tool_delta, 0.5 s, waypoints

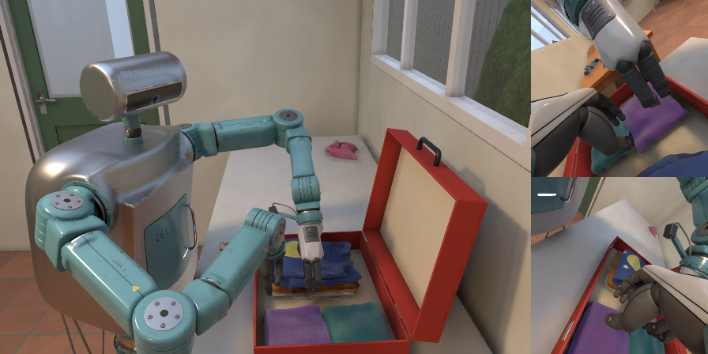R -14 623 854, -1 100 -7, 22 7 97, 32, tips 15 23 124, 21 70 125, 4 70 125. L 77 639 880, 0 100 -3, -11 3 99, 31, tips 15 -24 124, 21 -70 125, 4 -70 125. Base. Camera 749, -2 38 92, 100 5 0

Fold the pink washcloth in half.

R479441440497502561503t500498500i500502500m500502500 L481528429498500459503t500503500i500498500m500498500 B500500500
